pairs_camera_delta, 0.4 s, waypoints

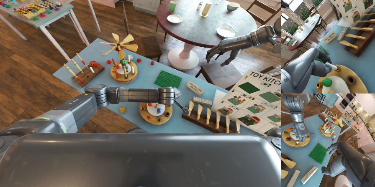R 378 -158 505, 0 46 89, -91 -37 20, 51, tips 15 14 124, 24 79 125, 6 80 125, -10 40 66, -21 39 60. L 197 45 634, 1 46 89, -72 62 -31, 5, tips 15 -38 124, 24 -59 125, 6 -57 125, -10 -43 56, -22 -42 51. Base. Head 0 62. Camera 705, 0 -47 -89

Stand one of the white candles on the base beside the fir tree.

R: position x=+0 y=+0 z=+0 grip=+1 thumb thumb_x=+0 thumb_y=+0 thumb_z=+0 index index_x=+0 index_y=+0 index_z=+0 ring ring_x=+0 ring_y=+0 ring_z=-1 little little_x=+0 little_y=+0 little_z=+0 | L: position x=-1 y=+2 z=+1 rotation rx=+0.9 ry=+0.3 rz=-0.1 grip=-5 thumb thumb_x=+1 thumb_y=-13 thumb_z=-4 index index_x=-1 index_y=+6 index_z=-2 middle middle_x=+0 middle_y=+6 middle_z=-4 ring ring_x=+0 ring_y=+0 ring_z=+0 little little_x=+1 little_y=+0 little_z=+1 | base forward=+0 left=+0 turn_left=+0.0
